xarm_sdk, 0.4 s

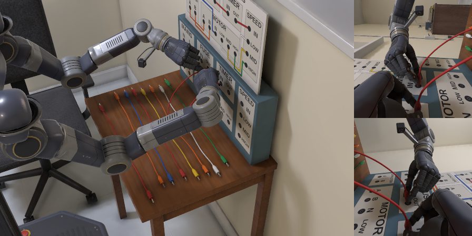R 679 -70 195, 72 38 -58, -16 91 38, 0, tips 16 38 124, 16 59 125, 6 45 62, -10 43 56, -22 42 51. L 678 30 194, 75 -38 -54, 18 91 -38, 0, tips 17 -38 124, 16 -60 126, 7 -45 63, -10 -44 56, -22 -42 51. Base. Camera 137 -1064 1120, 27 67 -69, 91 -41 -3
right.set_servo_cartesian([679.2, -70.0, 195.1, 146.5, 45.8, 164.9])
right.set_gripper_position(0)
right.move_thumb(16.4, 37.5, 124.0)
right.move_index(15.9, 59.0, 125.1)
right.move_middle(6.5, 44.8, 62.1)
right.move_ring(-10.0, 42.8, 56.2)
right.move_little(-21.9, 42.1, 51.1)
left.set_servo_cartesian([677.8, 29.7, 194.2, -145.1, 48.5, -163.9])
left.set_gripper_position(0)
left.move_thumb(16.5, -38.0, 123.9)
left.move_index(15.5, -59.5, 125.8)
left.move_middle(6.6, -44.6, 63.0)
left.move_ring(-10.2, -43.6, 55.7)
left.move_little(-22.4, -42.2, 51.1)
base.move(0.0, 0.0, 0.0)

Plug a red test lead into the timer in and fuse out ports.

right.set_servo_cartesian([686.4, -69.9, 194.3, 146.5, 45.9, 164.7])
right.set_gripper_position(1)
right.move_thumb(17.1, 54.9, 117.4)
right.move_index(18.9, 41.0, 118.0)
right.move_middle(6.4, 44.8, 62.1)
right.move_ring(-10.2, 43.2, 56.5)
right.move_little(-21.4, 41.6, 51.6)
left.set_servo_cartesian([684.9, 30.3, 192.6, -145.1, 48.5, -163.7])
left.set_gripper_position(3)
left.move_thumb(17.8, -57.5, 115.9)
left.move_index(19.1, -39.7, 118.2)
left.move_middle(6.6, -44.6, 63.5)
left.move_ring(-10.3, -43.7, 55.3)
left.move_little(-22.1, -42.2, 51.3)
base.move(0.1, -0.1, 0.0)
